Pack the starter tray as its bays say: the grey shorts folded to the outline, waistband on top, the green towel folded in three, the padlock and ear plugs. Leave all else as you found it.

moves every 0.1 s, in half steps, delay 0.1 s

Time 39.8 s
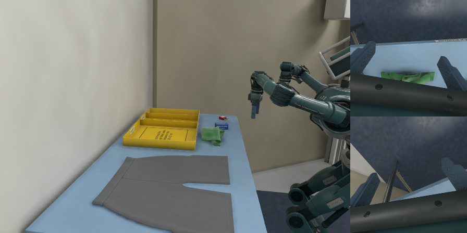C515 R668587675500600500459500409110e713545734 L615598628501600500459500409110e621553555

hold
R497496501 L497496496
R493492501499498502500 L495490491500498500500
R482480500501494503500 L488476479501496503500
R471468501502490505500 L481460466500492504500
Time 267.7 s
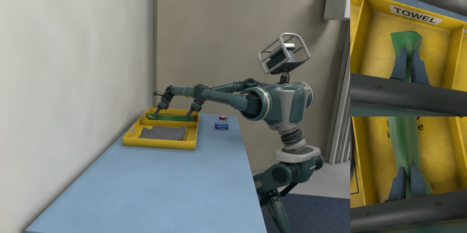C515 R521627713444582505509500600010e626568714 L466627717445584505509500600009e540572654

R502512501 L498514499
R500510500 L499512502
R500510500 L500510500
R500506500
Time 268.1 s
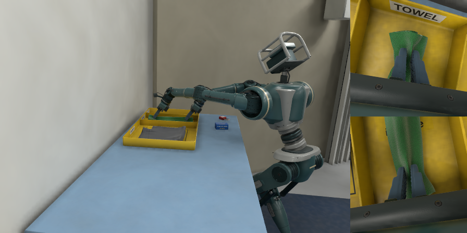C515 R521629713444582505509500600010e626571715 L466629717445584505509500600009e540573654

R500504500 L498502499
hold
L499502502
hold
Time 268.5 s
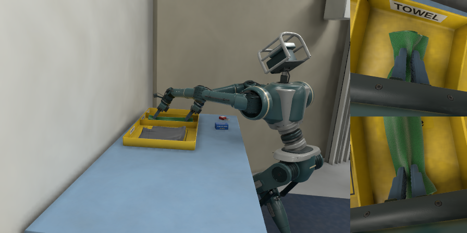C515 R521630713444582505508500600010e626571715 L466630717445584505509500600009e540573654

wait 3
L500502500
R500502500 L500504500
R500506500 L500506500
R500508500 L500508500
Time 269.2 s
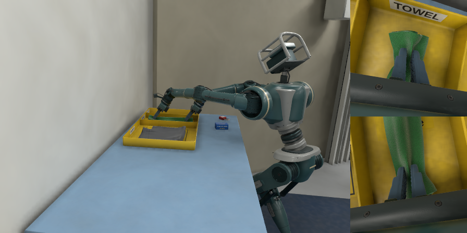C515 R521630713444582505509500600010e626571715 L466630717445584505509500600009e540574654

R500508500499502502500 L499508502
R500506500 L500508500
R499508502 L500510500
R499508502 L498512499
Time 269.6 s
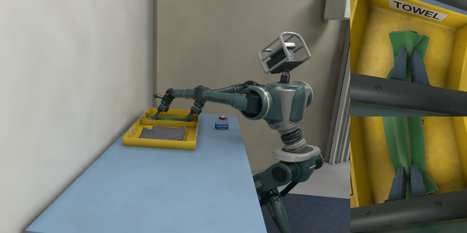C515 R521631713443582505509500600010e626572715 L466631717445583505509500600009e540574655

R500510500 L500514500
R500510500 L499512502
R500510500e500512500 L500512500
R500502500 L500502500
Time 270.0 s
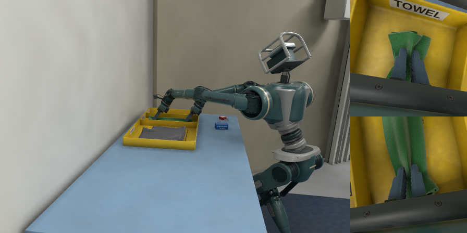C515 R521632713442582505509500600010e626572715 L466632717445583505509500600009e540575655

hold
hold
hold
hold
